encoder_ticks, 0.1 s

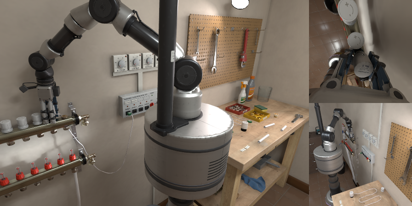R joints -47 47 83 -9 44 169, 450 405 306, 14 0 -99, 89 -44 13, 47. Torso joints 307. Camera -477 547 689, 73 -58 -36, -62 -79 2
1518,2585,2996,1951,2550,3969,47,307

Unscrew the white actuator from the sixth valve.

1515,2583,2999,1948,2548,3970,47,307
